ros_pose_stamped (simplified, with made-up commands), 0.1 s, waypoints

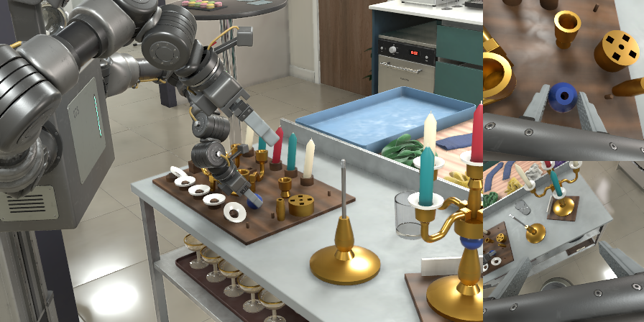R 497 -277 525, 55 30 -78, 39 -92 -8, 110. L 447 434 41, 55 25 -80, 42 -91 0, 45. Camera 542 -1300 889, -6 92 -39, 100 4 -7
right_pose: {position: {x: 0.4974, y: -0.2766, z: 0.5249}, orientation: {x: -0.927, y: -0.176, z: -0.316, w: 0.102}}
right_gripper: {position: 0.1100}
left_pose: {position: {x: 0.4472, y: 0.4342, z: 0.0411}, orientation: {x: -0.926, y: -0.204, z: -0.310, w: 0.069}}
left_gripper: {position: 0.0450}

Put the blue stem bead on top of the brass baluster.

right_pose: {position: {x: 0.4972, y: -0.2771, z: 0.5250}, orientation: {x: -0.927, y: -0.176, z: -0.316, w: 0.102}}
left_pose: {position: {x: 0.4578, y: 0.4244, z: 0.0856}, orientation: {x: -0.926, y: -0.204, z: -0.310, w: 0.068}}
left_gripper: {position: 0.0410}
